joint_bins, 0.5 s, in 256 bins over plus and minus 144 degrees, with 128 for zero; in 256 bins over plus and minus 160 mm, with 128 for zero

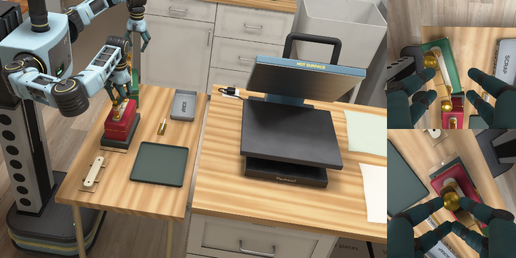R joints 102 36 -85 118 -76 95 114, 369 -78 208, 0 0 -100, -86 52 0, 18, tips 19 -17 130, 19 17 130, -19 5 126, -19 -5 126. L joints 112 74 -86 126 -70 106 55, 353 269 254, 0 0 -100, 100 0 0, 44, tips 19 30 131, 19 -30 131, -19 -30 131, -19 30 131. Torso joints 653. Base. Camera 736 -1334 1090, -4 79 -61, 99 12 9

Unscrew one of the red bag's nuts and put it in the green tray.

128 128 128 128 128 128 124 7 128 128 128 128 128 128 128 128 128 128 128 128 128 128 128 128 128 128 128 100 128 128 128 128 128 128 128 128 128 128 128 128 128 128 128 128
